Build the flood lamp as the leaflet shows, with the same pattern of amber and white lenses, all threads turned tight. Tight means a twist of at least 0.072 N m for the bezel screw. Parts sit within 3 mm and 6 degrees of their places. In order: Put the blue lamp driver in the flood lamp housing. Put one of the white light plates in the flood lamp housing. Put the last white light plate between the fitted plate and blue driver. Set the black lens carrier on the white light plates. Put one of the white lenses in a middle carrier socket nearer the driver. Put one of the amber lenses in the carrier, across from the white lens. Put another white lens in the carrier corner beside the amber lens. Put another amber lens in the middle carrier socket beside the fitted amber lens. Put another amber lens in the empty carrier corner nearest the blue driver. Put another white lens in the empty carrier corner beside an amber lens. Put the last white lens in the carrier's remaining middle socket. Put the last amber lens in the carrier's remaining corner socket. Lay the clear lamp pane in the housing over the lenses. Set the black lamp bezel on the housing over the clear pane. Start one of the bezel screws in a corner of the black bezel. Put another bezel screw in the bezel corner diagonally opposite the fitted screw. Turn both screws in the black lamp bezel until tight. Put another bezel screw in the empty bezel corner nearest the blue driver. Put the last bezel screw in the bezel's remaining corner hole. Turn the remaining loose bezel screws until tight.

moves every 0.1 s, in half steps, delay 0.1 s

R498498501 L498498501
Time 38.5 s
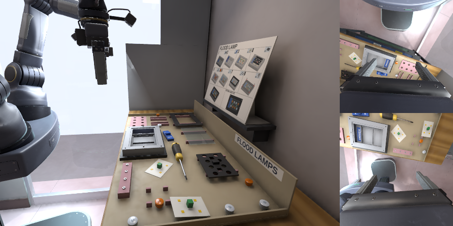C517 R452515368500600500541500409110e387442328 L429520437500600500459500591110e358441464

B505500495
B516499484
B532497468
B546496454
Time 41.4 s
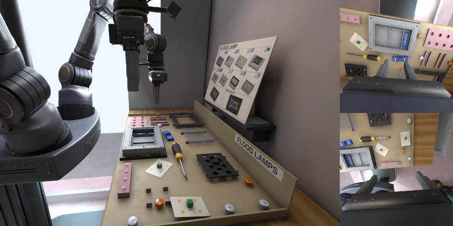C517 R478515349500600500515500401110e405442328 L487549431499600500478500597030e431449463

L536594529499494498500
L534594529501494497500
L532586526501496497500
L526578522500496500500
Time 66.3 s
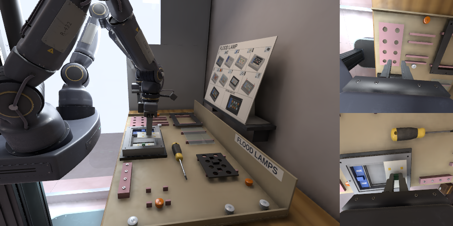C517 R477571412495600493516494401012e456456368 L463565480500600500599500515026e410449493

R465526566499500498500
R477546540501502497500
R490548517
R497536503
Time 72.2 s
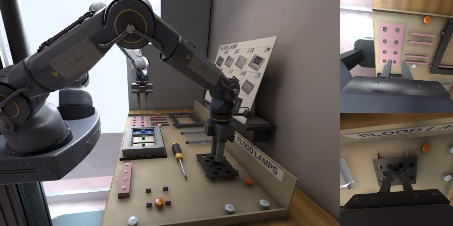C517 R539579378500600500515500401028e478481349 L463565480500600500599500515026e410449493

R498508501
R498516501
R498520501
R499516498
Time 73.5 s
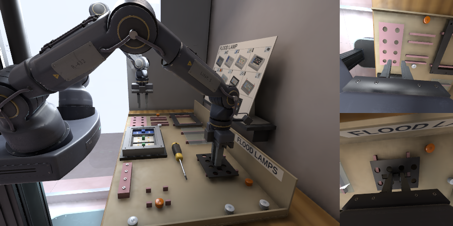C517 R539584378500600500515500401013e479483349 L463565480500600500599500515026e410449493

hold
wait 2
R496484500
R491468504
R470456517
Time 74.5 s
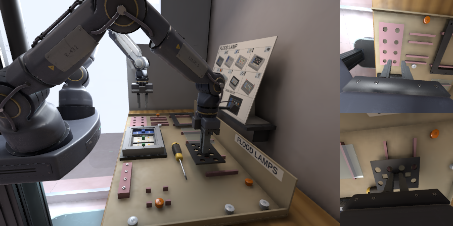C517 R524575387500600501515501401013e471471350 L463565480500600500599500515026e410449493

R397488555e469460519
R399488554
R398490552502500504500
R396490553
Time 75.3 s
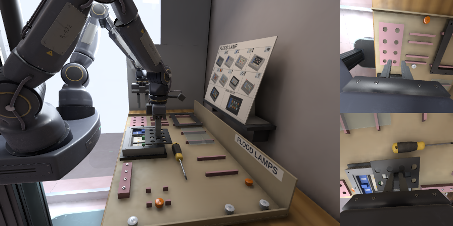C517 R480571411497600502515502401013e458457361 L463565480500600500599500515026e410449493

R426510537
R452520524
R479526511
R494520500
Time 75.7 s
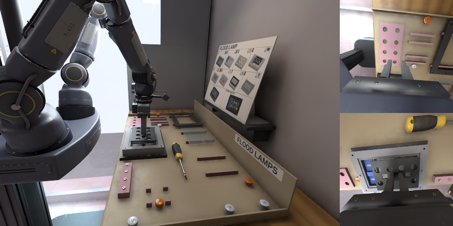C517 R472576416496600502515503401013e457456368 L463565480500600500599500515026e410449493

hold
hold
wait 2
R500502500
R498504501
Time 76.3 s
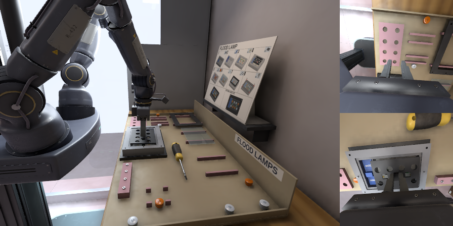C517 R472576416496600502515503401013e457457368 L463565480500600500599500515026e410449493

R498506501
R499506498
R501504497
R501502497
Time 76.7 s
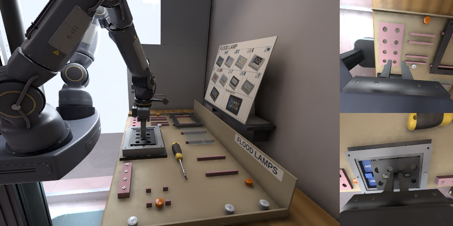C517 R472578416496600502515503401013e458458369 L463565480500600500599500515026e410449493

R501502497
R499504498499500498500
R497506499498500496500
R497506499498500494500
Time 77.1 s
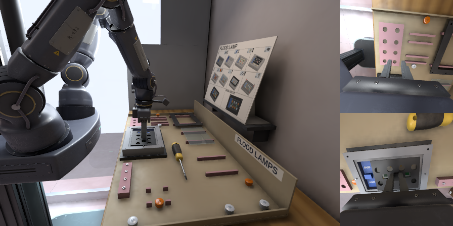C517 R473579416497600502515502401013e458458370 L463565480500600500599500515026e410449493

R497508499498500494500
R497508499
R497510499498500496500
R499510498
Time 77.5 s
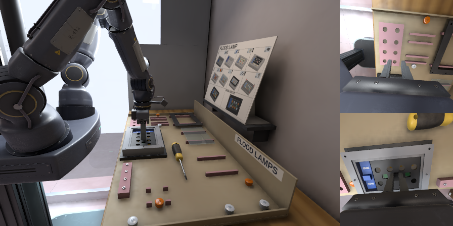C517 R472581416500600500515500401013e457458373 L463565480500600500599500515026e410449493

R499508498
R499506498500500500512
R497504499
hold
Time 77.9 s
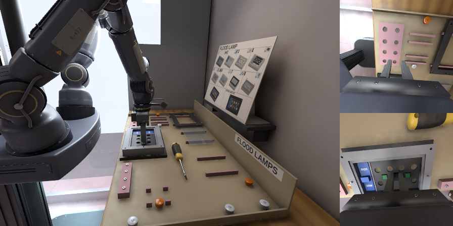C517 R472583416501600500515500401013e457459375 L463565480500600500599500515026e410449493

hold
hold
hold
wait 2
R500480496
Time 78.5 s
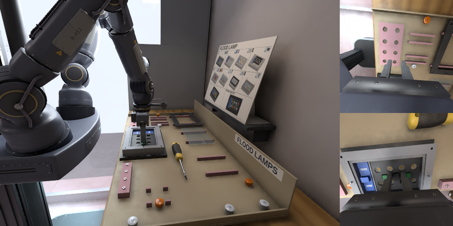C517 R472583416501600500515500401025e457459375 L463565480500600500599500515026e410449493

R503462492500498500507
R520454470502486499500
R541462447500474500500
R560478424500466500500e519504414
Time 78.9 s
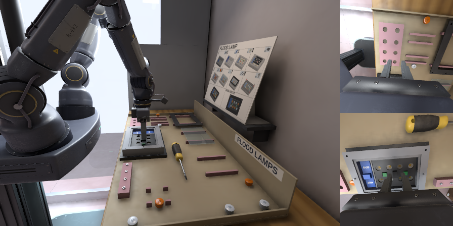C517 R475576412501600500521500402025e456455365 L463565480500600500599500515026e410449493

R567496416500462500500e525514418
R571506408500460500500
R568506412500460500500
R571506408500458500500
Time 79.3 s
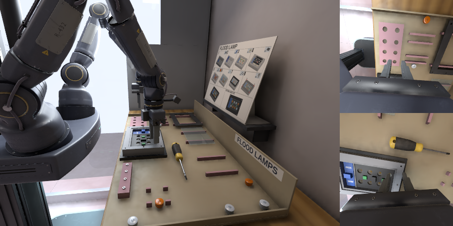C517 R489575395500600500546500411032e460459349 L463565480500600500599500515026e410449493

R569508409500458500500
R569508411500458500500
R570506413499458498500
R569506411499458498500
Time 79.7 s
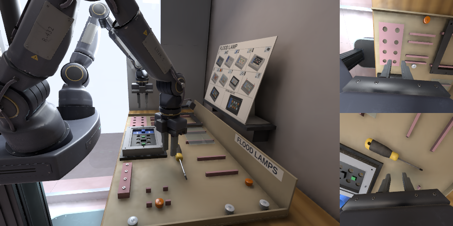C517 R503577377500600501570501429032e462464336 L463565480500600500599500515026e410449493

R569506409499456498500
R569506411500458500500
R569506411500458500500
R570508413499458498500
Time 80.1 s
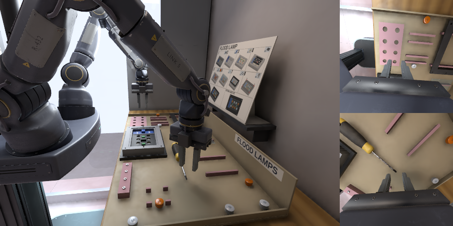C517 R517578358499600501588501452032e465471326 L463564480500600500599500515026e410449493

R570508413499458498500
R566508414499460498500
R558508424499464498500
R543512446499474498500
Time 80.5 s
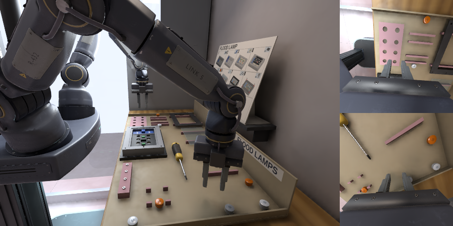C517 R532580340500600501598500479032e468481319 L463564480500600500599500515026e410449493

R526516468500484500500
R511512485500492500500
hold
hold
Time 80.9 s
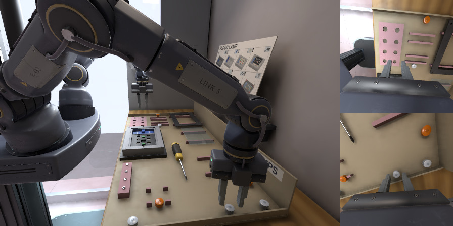C517 R537583334500600501599500490032e470486317 L463564480500600500599500515026e410449493

hold
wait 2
R497498503
hold
R499498503
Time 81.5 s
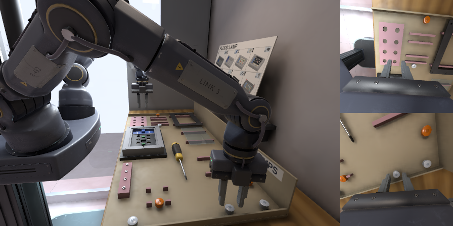C517 R536583334500600501599500490032e470485318 L463564480500600500599500515026e410449493

hold
R498498501
hold
R498502501
R498508501
R498516501
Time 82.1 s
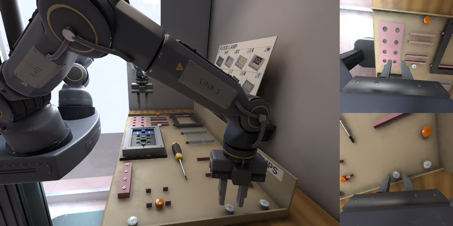C517 R536584334500600501599500490032e470486318 L463564480500600500599500515026e410449493

R498518501
R500516500
R500510500497500499500
R497504499e503508497
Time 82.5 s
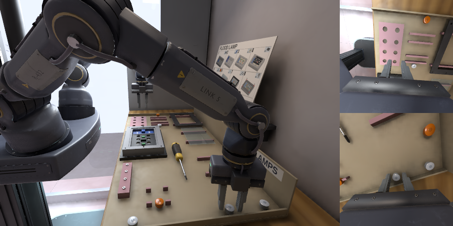C517 R537587334500600500599500490032e471488318 L463564480500600500599500515026e410449493

hold
hold
R498500501500500500486
hold
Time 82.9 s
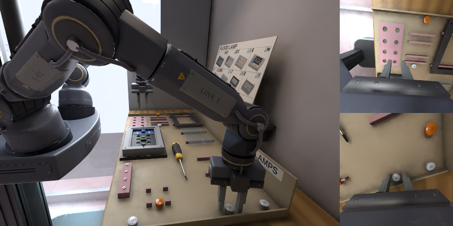C517 R537587334500600500599500490032e471488317 L463564480500600500599500515026e410449493

hold
hold
hold
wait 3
R498482501
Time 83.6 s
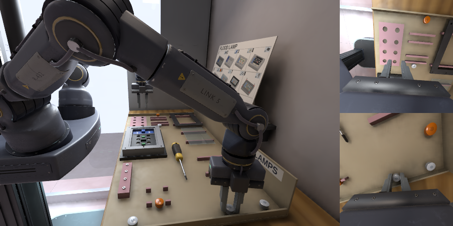C517 R537587334500600500599500490021e471488317 L463564480500600500599500515026e410449493

R496464502
R488446513500504500500
R478440531500512500500
R461450557500522500500
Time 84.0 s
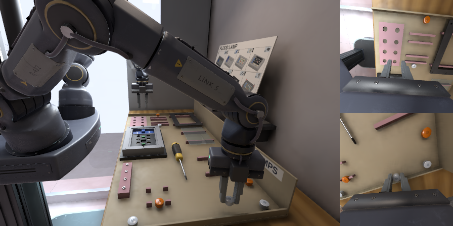C517 R535578337500600500599500486021e468482318 L463564480500600500599500515026e410449493

R444470579500530500500
R434488592500534500500
R433494595500536500500
R434496592501536502500
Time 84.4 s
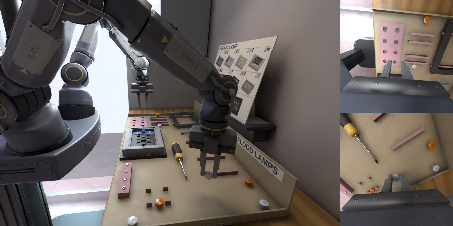C517 R523575355500600499593499464021e465472325 L463565480500600500599500515026e410449493

R434496592503536501500
R434496592502534499500
R433496595500536500500
R432496593500536500500e499482550
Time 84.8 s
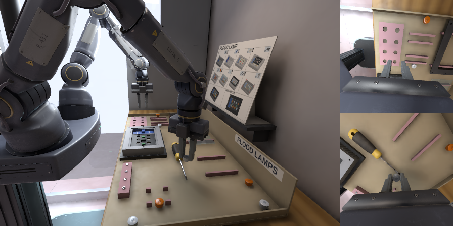C517 R510574374500600500581500442021e463465336 L463564480500600500599500515026e410449493

R432498593501536502500
R434498592501536502500
R434496592500536500500
R434496592500536500500
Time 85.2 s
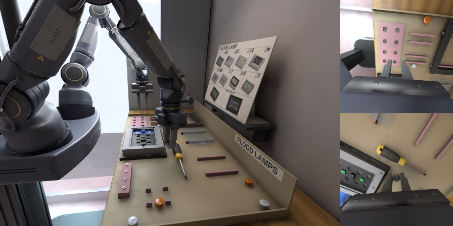C517 R497574393500600500564500423021e463461347 L463565480500600500599500515026e410449493

R433496595500536500500
R435498589501534502500
R435500589500534500500
R444510575500530500500
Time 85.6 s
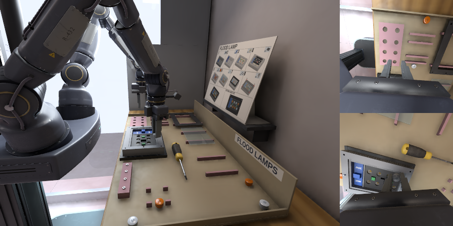C517 R484573412500600499543500410021e461459363 L463565480500600500599500515026e410449493

R454520562502524499500
R472530537503516501500
R488530513
R498520501
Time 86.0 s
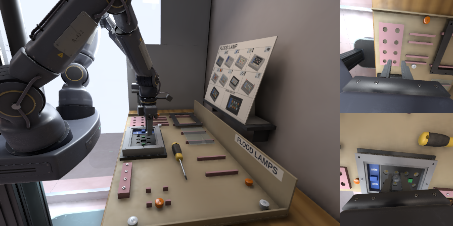C517 R477579422499600500532500405021e461461373 L463565480500600500599500515026e410449493

hold
hold
R497498499
hold
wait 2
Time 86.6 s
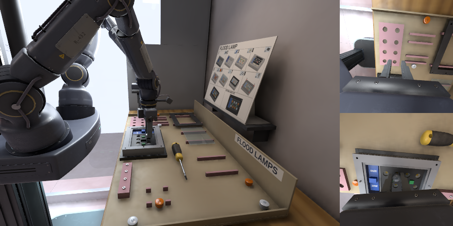C517 R477580422499600500532500405021e461461373 L463565480500600500599500515026e410449493

R498498496
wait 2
R499500498
hold
R499502498
R500504500499500498500
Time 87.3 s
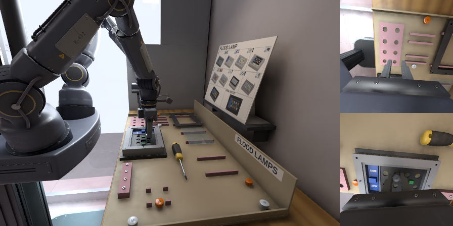C517 R477580421499600500532500405021e461462373 L463565480500600500599500515026e410449493

R500508500
R497508499
R499508498
R499508498
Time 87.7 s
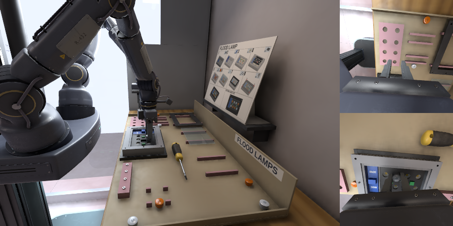C517 R478582421500600500532500405021e461462375 L463565480500600500599500515026e410449493

R499506498
R497504499
R497502499500500500504
hold
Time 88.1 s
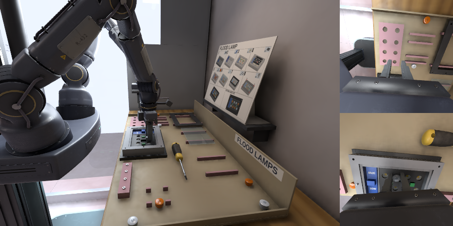C517 R478583421500600500532500405021e462463375 L463565480500600500599500515026e410449493

hold
hold
hold
hold
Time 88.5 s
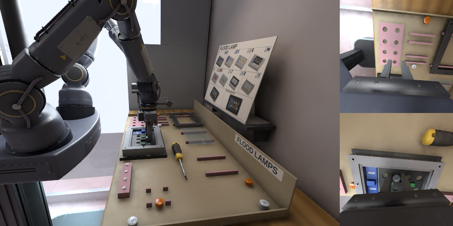C517 R478583421500600500532500405025e462463376 L463565480500600500599500515026e410449493

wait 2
R499482498
R500464494500500500507
R502448473
R507448448500502500500
R515466420500506500500e487476425
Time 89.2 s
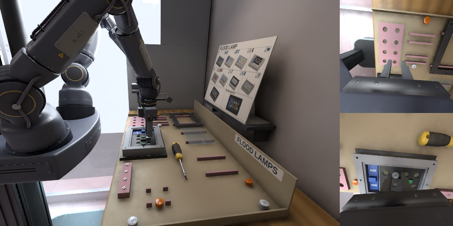C517 R478576418500600500532500405025e458458368 L463565480500600500599500515026e410449493

R518488402500506500500
R520506395500506500500
R520510390500506500500
R520510390500506500500
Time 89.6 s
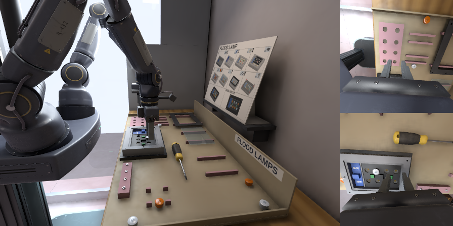C517 R482574399500600500528500404032e456455353 L463565480500600500599500515026e410449493

R520510395500506500500
R519510393500506500500
R519510393500506500500
R519510393499506498500
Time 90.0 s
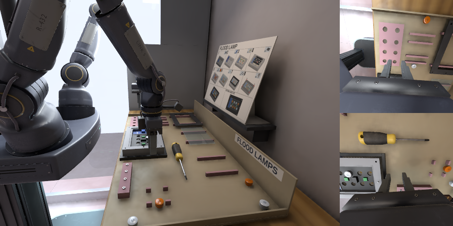C517 R486576377500600500524500403032e453455340 L463565480500600500599500515026e410449493

R521510392499506498500
R520510395500506500500
R518510397500506500500
R517510400500506500500
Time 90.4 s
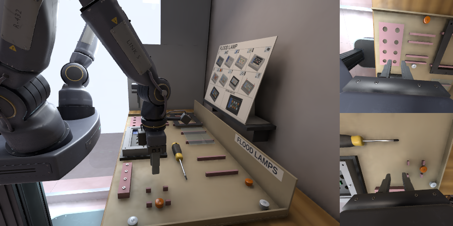C517 R490578355500600501520501402032e450456330 L463565480500600500599500515026e410449493

R517512411499506498500
R511516437
R506518461498502501500
R502510484
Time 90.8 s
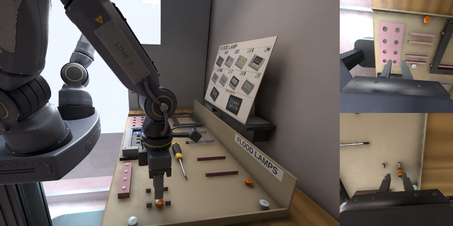C517 R493582338500600501516501401032e450459324 L463564480500600500599500515026e410449493

hold
hold
hold
hold
R498504501
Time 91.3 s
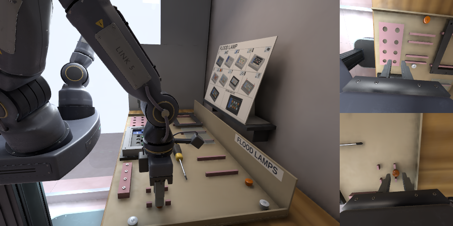C517 R493582337500600500516500401032e451459324 L463564480500600500599500515026e410449493

R498510501
R498516501
R498518501
R498516501
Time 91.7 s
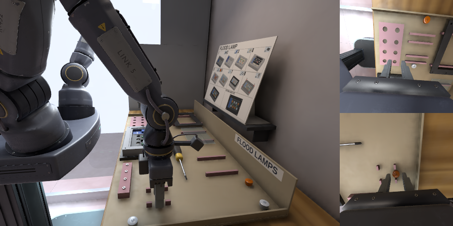C517 R493586337500600500516500401032e453461324 L463564480500600500599500515026e410449493

R498512501
hold
hold
R498498501499500498486
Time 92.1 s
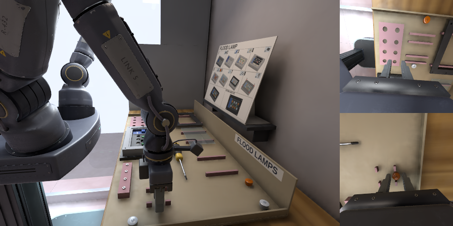C517 R493587337500600500516500401032e454462324 L463564480500600500599500515026e410449493

hold
R499500498
R499500498
hold
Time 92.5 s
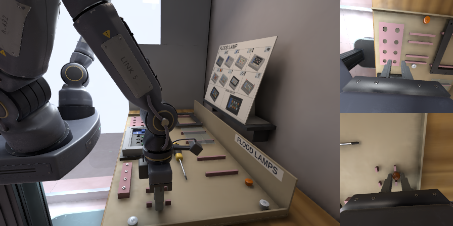C517 R493587337500600500516500401021e454462324 L463564480500600500599500515026e410449493

hold
R498484501e490496491
R498468501e477486490
R495448509e465474499
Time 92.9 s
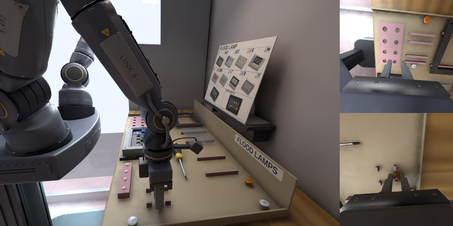C517 R493583338500600500516500401021e452460323 L463565480500600500599500515026e410449493

R489438522
R480440551500502500500
R470458579
R465478599
